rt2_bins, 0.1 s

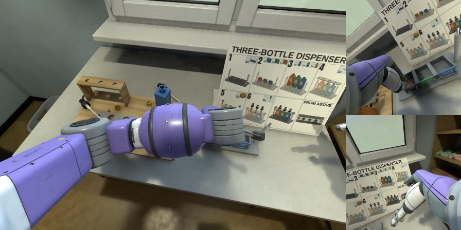R 411 -436 243, 44 45 -78, 71 -70 0, 96, tips 15 -12 123, 21 106 124, 4 106 125, -13 107 122. L 429 -112 100, 0 0 -100, -100 1 0, 0, tips 16 -37 124, 18 -50 125, 7 -45 63, -10 -43 56. Base. Head 3 54. Camera 147 4 574, 58 3 -81, 5 -100 0

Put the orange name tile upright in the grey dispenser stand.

0 128 128 128 128 128 128 0 128 128 128 128 128 128 128 128 128 128 128 128 128 128 127 130 126 130 255 128 128 128 128 128 128 128 128 128 128 128 128 128 128 128 128 128
